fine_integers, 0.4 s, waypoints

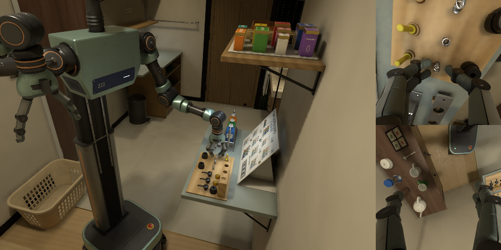R 332 -395 550, 0 0 -100, 0 100 0, 126, tips 0 -75 146, 12 74 147, -12 74 147. L 461 375 38, 4 3 -100, -82 -57 -5, 24, tips 0 21 145, 12 -20 146, -12 -21 147. Base. Camera 940 -649 882, -48 72 -51, 82 57 3
33162,-39541,55045,1,-31397,-18,12610,0,-7489,14559,1151,7364,14674,-1151,7364,14674,46093,37492,3803,-27433,14438,-307,2431,0,2077,14506,1152,-2023,14646,-1151,-2103,14664,0,0,0

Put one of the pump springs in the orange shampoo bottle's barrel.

33108,-39547,55054,0,-31392,-2,12610,0,-7487,14560,1152,7360,14675,-1151,7360,14675,46069,37506,3737,-27437,14435,-291,1504,0,1675,14525,1152,-1507,14674,-1151,-1462,14698,11,1,3
